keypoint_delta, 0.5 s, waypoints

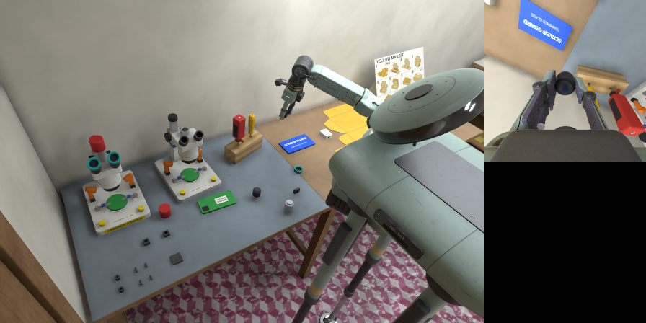R 238 811 1175, -11 97 20, -56 11 -82, 32. Base. Camera 1036, 4 69 72, 100 -6 0

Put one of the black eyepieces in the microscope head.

R499499499483504474518497527 B492550500
